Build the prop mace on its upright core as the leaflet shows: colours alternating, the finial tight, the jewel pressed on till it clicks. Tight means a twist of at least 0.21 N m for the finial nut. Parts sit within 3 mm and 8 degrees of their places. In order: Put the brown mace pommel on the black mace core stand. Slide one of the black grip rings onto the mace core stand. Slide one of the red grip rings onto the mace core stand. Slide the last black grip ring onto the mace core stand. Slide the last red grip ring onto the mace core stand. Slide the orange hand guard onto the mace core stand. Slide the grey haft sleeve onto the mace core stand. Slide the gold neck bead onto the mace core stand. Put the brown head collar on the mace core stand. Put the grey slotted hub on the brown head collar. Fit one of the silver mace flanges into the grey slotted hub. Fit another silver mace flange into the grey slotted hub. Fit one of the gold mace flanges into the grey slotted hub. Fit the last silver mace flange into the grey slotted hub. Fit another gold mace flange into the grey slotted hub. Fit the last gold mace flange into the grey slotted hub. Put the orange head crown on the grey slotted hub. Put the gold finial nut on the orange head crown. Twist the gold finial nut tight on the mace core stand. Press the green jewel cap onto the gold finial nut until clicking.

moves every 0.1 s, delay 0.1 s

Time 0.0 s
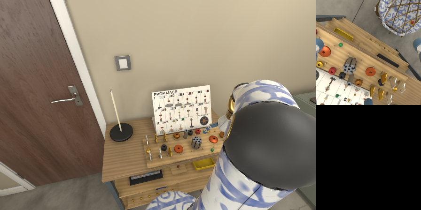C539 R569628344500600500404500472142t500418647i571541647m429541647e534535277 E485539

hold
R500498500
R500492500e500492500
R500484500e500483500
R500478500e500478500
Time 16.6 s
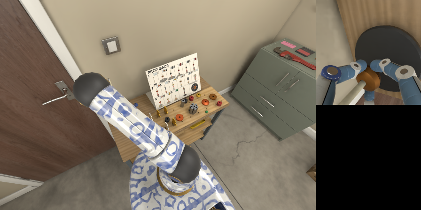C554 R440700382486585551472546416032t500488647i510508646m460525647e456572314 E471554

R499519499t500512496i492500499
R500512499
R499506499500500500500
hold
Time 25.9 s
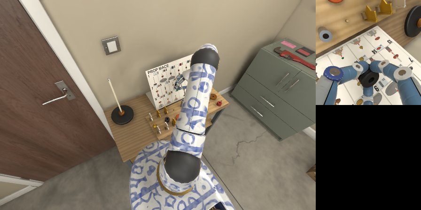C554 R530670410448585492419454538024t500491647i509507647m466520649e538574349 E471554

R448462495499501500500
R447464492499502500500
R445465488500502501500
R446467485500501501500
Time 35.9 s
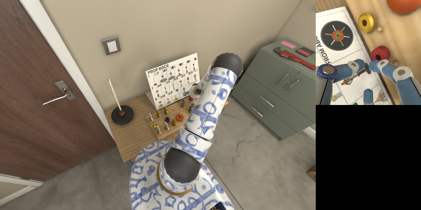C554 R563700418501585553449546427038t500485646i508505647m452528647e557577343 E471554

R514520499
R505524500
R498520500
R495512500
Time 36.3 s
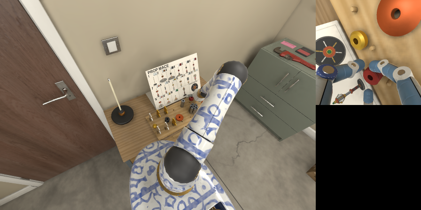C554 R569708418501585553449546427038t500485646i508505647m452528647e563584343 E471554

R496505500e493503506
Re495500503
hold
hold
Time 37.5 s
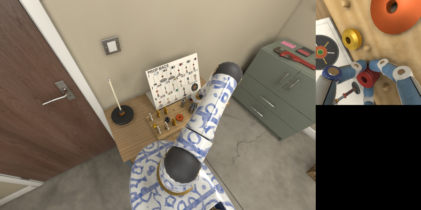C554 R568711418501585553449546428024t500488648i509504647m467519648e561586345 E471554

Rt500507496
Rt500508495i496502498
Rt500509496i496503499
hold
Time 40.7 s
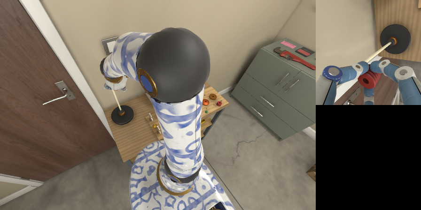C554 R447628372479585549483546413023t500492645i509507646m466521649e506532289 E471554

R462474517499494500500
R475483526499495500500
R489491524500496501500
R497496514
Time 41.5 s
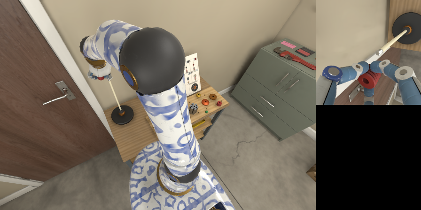C554 R433618380475585547490546412023t500492645i509507646m466521649e499534295 E471554

hold
R511502506496500501500
R520504511492500502500
R519507510493500502500
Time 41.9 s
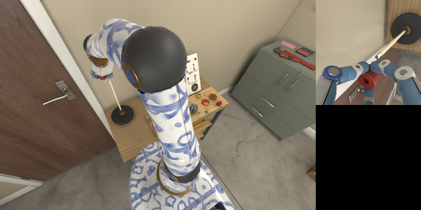C554 R436619382475586544490542410023t500492645i509507646m466521649e499534295 E471554

R511510506496500502500
R504513502
R502513501499499500500
R501511501500494499500
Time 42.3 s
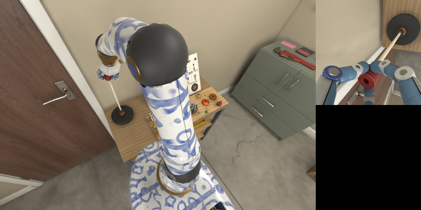C554 R440623384473588539489537408023t500492645i509507646m466521649e500535299 E471554

R500508502500488500500
R499506503500485501500
R499507503500486500500
R500515501500492500500
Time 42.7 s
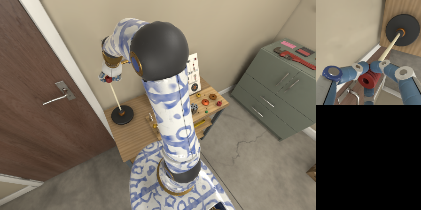C554 R439627384467588533505537407023t500492645i509507646m466521649e501536302 E471554

R500524500
R500535500
R501544500500500500500e499511525
R501549500e502514531
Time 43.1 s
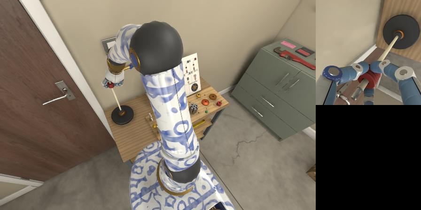C554 R439639385466588532509537407023t500492645i509507646m466521649e500538308 E471554

R501550500e500517533
R500551500e497520533
R501550500e493522531
R501550500e489524529
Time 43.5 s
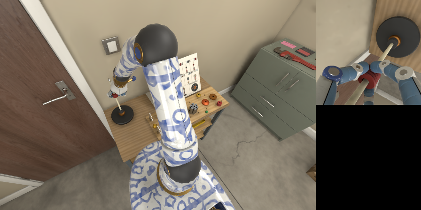C554 R439661384465588531510537407023t500492645i509507646m466521649e499545321 E471554

R500550500
R500550500
R501548500
R501539500
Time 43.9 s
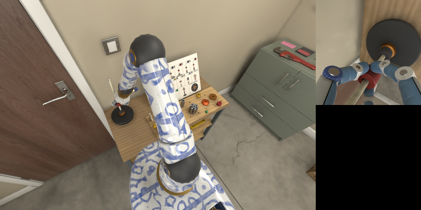C554 R439683384465588531509536407023t500492645i509507646m466521649e493557333 E471554

R501528500
R501518500
R500512500
R500506500
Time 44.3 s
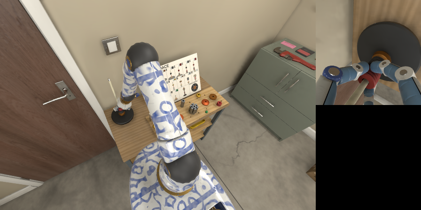C554 R439694384465588531509537407023t500492645i509507646m466521649e488565339 E471554

hold
R501500500
hold
Rt500497502i504503500m490506500
Rt500495504i507504500m483510500
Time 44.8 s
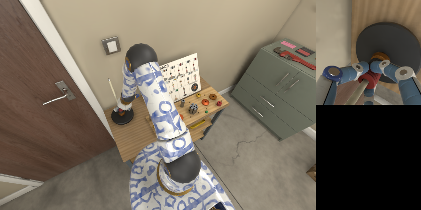C554 R439695384465588532509537408023t500492645i509507646m466521649e488567339 E471554

Rt500493504i507504499m483510500
Rt500497501i504501500m486508498
Rt500501499i500498501m497501498
Rt500503498m502498498
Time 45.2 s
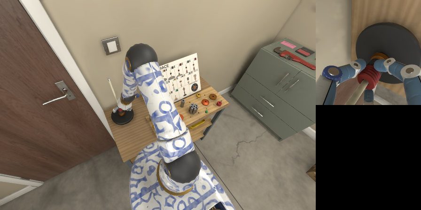C554 R439695384465588532509537408045t500486649i515511645m449530649e488567339 E471554

Rt500503499
Rt500502499i499498500
hold
hold
R505496498
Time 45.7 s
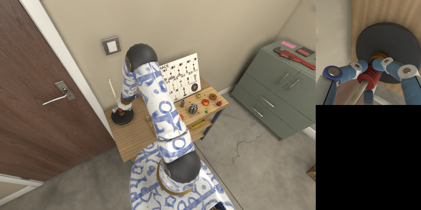C554 R439695384465588532509537408039t500490647i514508647m451528647e488567339 E471554

R512492494
R521487485
R528483477499501499500
R532482476497510498500
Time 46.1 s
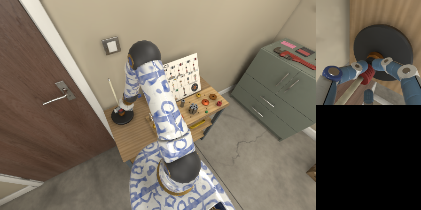C554 R445692381465588532509537408039t500490647i513508647m451528647e491562338 E471554

R533483479494519496500
R531486484491526494500
R530487487488531494500
R529487489487534495500
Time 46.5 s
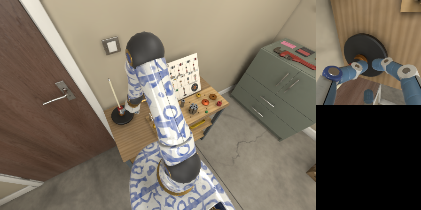C554 R459685373477592532488530405039t500490647i513508647m451528647e491552327 E471554

R530488490487534496500
R530488490487534498500
R530489491486534500500
R530490492486534501500
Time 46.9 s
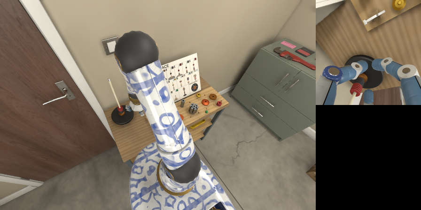C554 R472680368495598521445515418039t500490647i513508647m451528647e489547318 E471554

R530493494487533503500
R530496495487533505500e513500507
R530498496488533506500e515502510
R528501498489533507500e519503514
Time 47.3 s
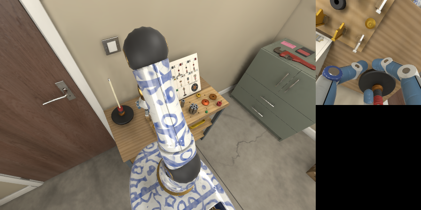C554 R485677364497600503412499453039t500490647i513508647m451528647e494545319 E471554

R528504499490533509500e523504517
R527508501492533510500
R527511502493533511500
R526513503495533512500
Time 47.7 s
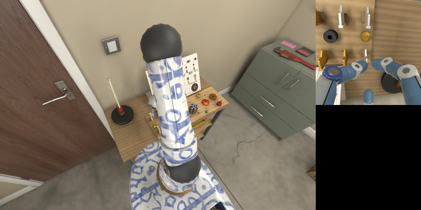C554 R497678364483598494401483502039t500490647i513508647m451528647e503547326 E471554

R526516504496533513500
R524519506498533513500
R523521507500533513500e543517518
R522522508502531512500e544519516
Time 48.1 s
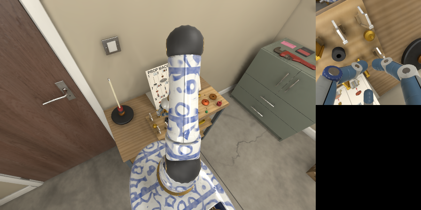C554 R507685366464593500419468550039t500490647i513507647m451528647e519552334 E471554

R520522508503529511500e544521513
R515518506503523509500e535519509
R510513504503516506500
R505506502502508503500
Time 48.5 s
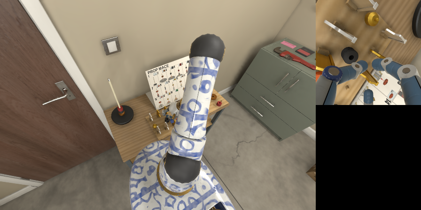C554 R514694369454586520452457576039t500490647i513507647m451528647e536560340 E471554

R502502501
hold
hold
hold
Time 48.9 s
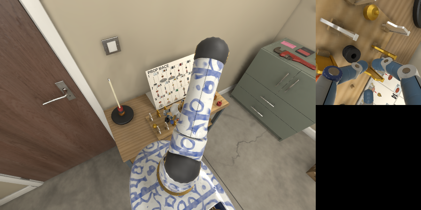C554 R516696370453585524458454579039t500490647i513507647m451528647e539562341 E471554

hold
R497504492500501500500
R494510484500502500500
R494517484500502500500
R496522489
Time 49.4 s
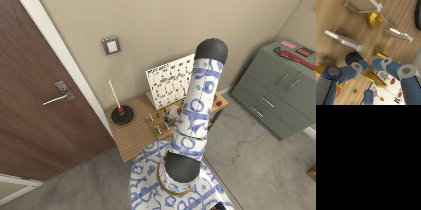C554 R514699366453585525460454579039t500490647i513507647m451528647e539564342 E471554

R498524494500501500500
R500523498
R501517502
R502511504
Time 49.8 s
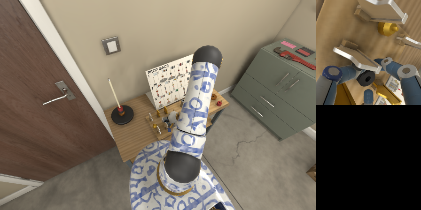C554 R513708364453585526461454580039t500490647i513507647m451528647e540573348 E471554

R502505503
hold
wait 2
Ri495497500m515491499
Rm515491500
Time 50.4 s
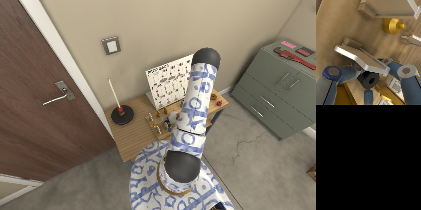C554 R514710365454585526461454580039t500490647i513507647m451528647e540576350 E471554

Ri496498500m514492500
Rm511493500
Rm511493500
Ri497500499m511493499
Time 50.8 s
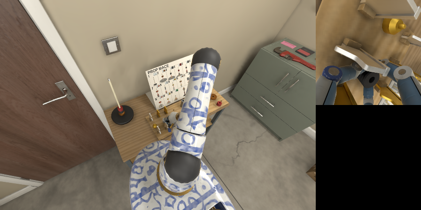C554 R514710365454585526461454580025t500490647i510505647m465520647e540576350 E471554

Ri495500499
Rt500502499i494501498m510494498
Ri492501497
Rt500504498i491502496
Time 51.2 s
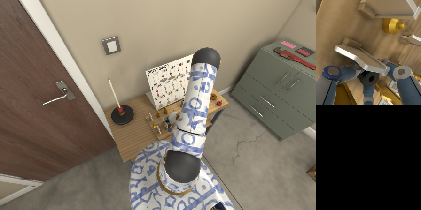C554 R514710365454585526461454580024t500489647i510504647m467519648e540576350 E471554

hold
hold
R500489500
R499476500
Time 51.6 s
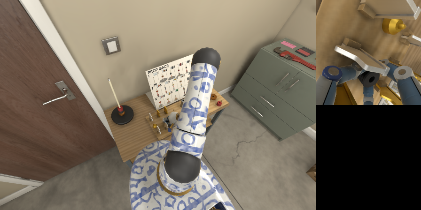C554 R514710365454585526461454580023t500490646i509505647m466519648e540576350 E471554

R498461501e497463476
R495451503500499500500e494455467
R483450511500496500500
R469454520500494500500
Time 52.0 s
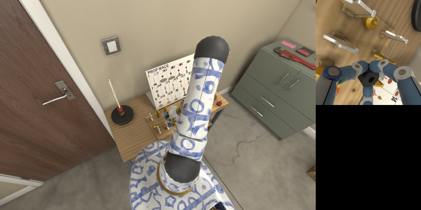C554 R512692366454585526460454579023t500491646i509506646m466519649e538561340 E471554

R459460527500492501500
R455464528500491501500
R455462526499490501500
R455459522499490500500
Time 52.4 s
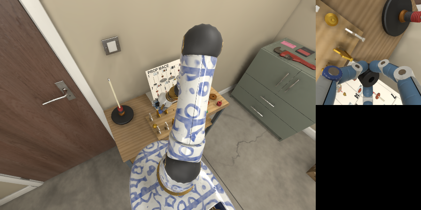C554 R495676377451585520451454574023t500491646i509506646m466519649e526549331 E471554

R457455516500491500500
R460452512500491501500
R462450510500491501500
R462450509500491500500
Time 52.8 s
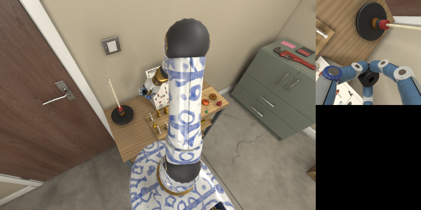C554 R477656383449585512441455566023t500491646i509506646m466519649e515543322 E471554

R462449509500491500500
R462449508500491501500
R461450508500491501500
R459453506500491501500
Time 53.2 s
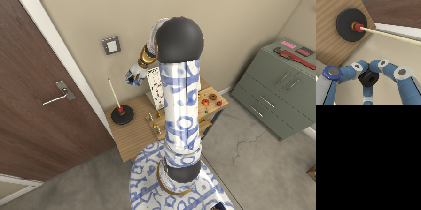C554 R460634386448585506432455558023t500491646i509506646m466519649e510539315 E471554

R455462500500491501500
R453472495500491501500
R460483493500493501500
R472491494500495501500
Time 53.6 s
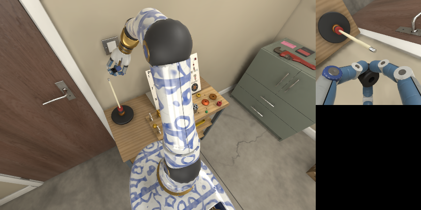C554 R441619386448585499425455549023t500491646i509506646m466519649e505540315 E471554

R486496496
hold
hold
hold
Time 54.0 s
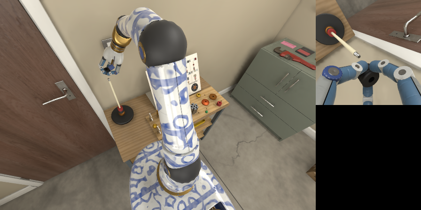C554 R436618384447585497424454546023t500491646i509506646m466519649e502541315 E471554

R501503490504500500500
R501506481507500499500
R501508482506500499500
R501511491503500499500
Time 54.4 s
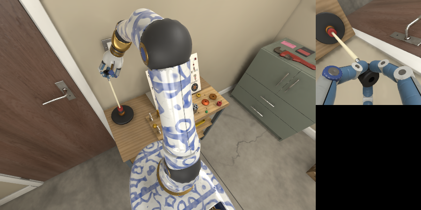C554 R436619379447585503424452543023t500491646i509506646m466519649e504538311 E471554

R501513498
R500512499500501500500
R499510499500506500500
R498508499500512499500
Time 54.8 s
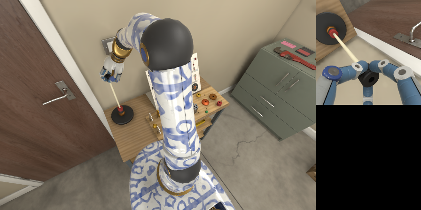C554 R437625378448585505424451544023t500491646i509506646m466519649e504538309 E471554

R497506499500515500500
R498507499500514500500
R499515499500508500500
R500525500500503500500
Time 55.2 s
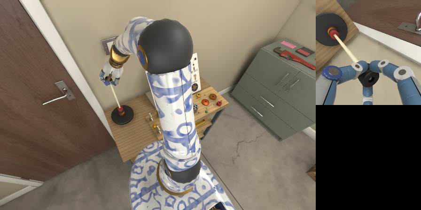C554 R436628378450585515434452558023t500491646i509506646m466519649e503537307 E471554

R500538500
R500548500
R500552500e491515527
R500552500
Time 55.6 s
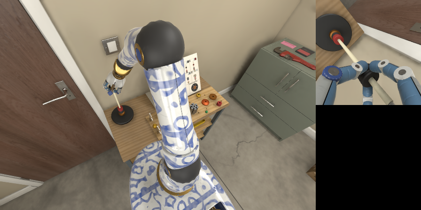C554 R436646378450585515435452558023t500491646i508506646m465518649e501540313 E471554

R500553500
R500553501
R500553501
R500551500
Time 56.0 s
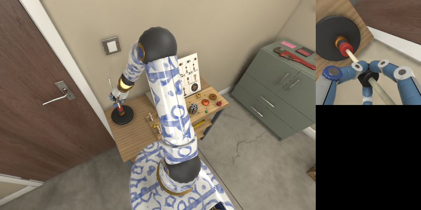C554 R436669378450586515434452558023t500490646i508506646m465518649e500550328 E471554

R501542500
R501532501
R500520501
R500513500
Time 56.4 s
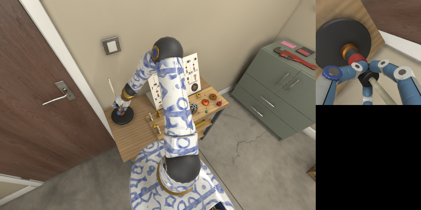C554 R436686378451586515434452558023t500491646i508506646m465518649e507564344 E471554

R500506500
hold
hold
Rt500499501i504502500m490506500
Ri507504500m483510500
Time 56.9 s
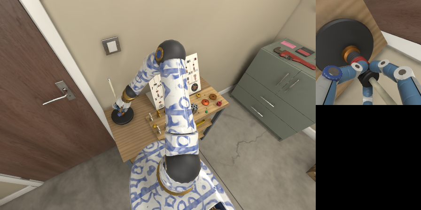C554 R436688378450585515434452558023t500491646i509506646m466518649e510568348 E471554

Ri507504499m483510500
R500501501t500499501i505503500m487507499
Ri500500501m498501500
Rt500501500i497499501m503498500
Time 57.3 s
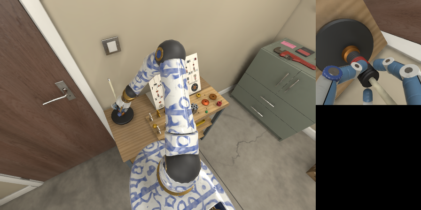C554 R436688378450585515434452558042t500489647i515509646m449528649e510568348 E471554

Rt500502498i496498500
Rt500503498
Rt500504497
hold
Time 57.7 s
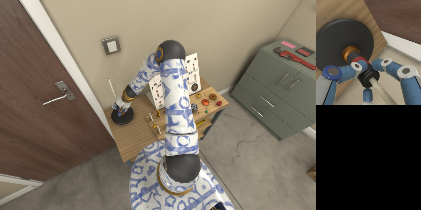C554 R436688378450585515434452558037t500490647i512508646m452526649e510568348 E471554

Rt500504498
hold
R501499500t500503500
R504496496t500502500
R510492492t500501501
